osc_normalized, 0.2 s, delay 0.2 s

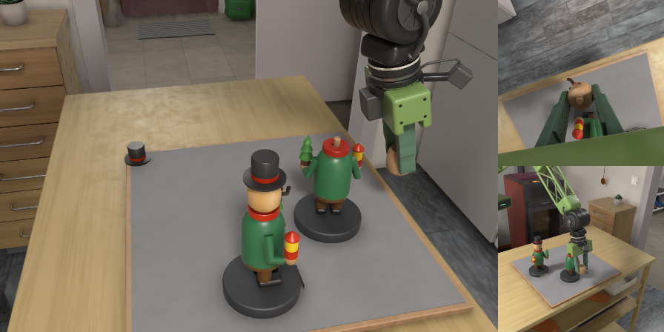R 1068 -203 936, 22 -10 -97, -42 -91 0, 36. Camera 576 -571 1319, 44 70 -56, 85 -53 0

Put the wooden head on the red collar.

[-0.033, 0.022, 0.083, -0.003, 0.001, 0.221, 0.40]
